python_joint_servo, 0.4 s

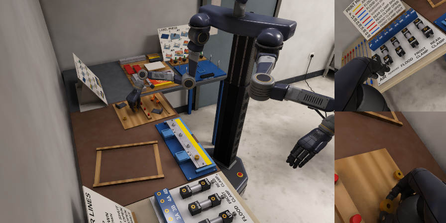R joints 25 14 25 80 25 -73 -60, 436 -432 38, 0 0 -100, 99 10 0, 10, tips 15 28 124, 15 62 125, 7 44 67, -9 40 59, -21 40 54. L joints 26 87 90 72 -54 -107 -115, 401 559 274, 0 0 -100, -92 38 0, 96, tips 15 12 123, 21 -106 124, 4 -106 125, -13 -107 122, -28 -104 102. Torso joints 734. Base. Camera 1257 632 1014, -58 -55 -60, -68 73 -1
right.servo_j([0.444, 0.250, 0.443, 1.404, 0.440, -1.280, -1.052])
right.gripper.move(0.010)
right.move_thumb(0.015, 0.028, 0.124)
right.move_index(0.015, 0.062, 0.125)
right.move_middle(0.007, 0.044, 0.067)
right.move_ring(-0.009, 0.040, 0.059)
right.move_little(-0.021, 0.040, 0.054)
left.servo_j([0.449, 1.513, 1.573, 1.251, -0.944, -1.862, -2.014])
left.gripper.move(0.096)
left.move_thumb(0.015, 0.012, 0.123)
left.move_index(0.021, -0.106, 0.124)
left.move_middle(0.004, -0.106, 0.125)
left.move_ring(-0.013, -0.107, 0.122)
left.move_little(-0.028, -0.104, 0.102)
torso.move(0.734)
base.move(0.000, 0.000, 0.000)

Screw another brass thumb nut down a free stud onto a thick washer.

right.servo_j([0.287, 0.125, 0.362, 1.652, 0.396, -1.297, -0.778])
right.gripper.move(0.000)
right.move_thumb(0.016, 0.040, 0.121)
right.move_index(0.017, 0.052, 0.122)
right.move_middle(0.007, 0.044, 0.064)
right.move_ring(-0.010, 0.041, 0.057)
right.move_little(-0.021, 0.041, 0.052)
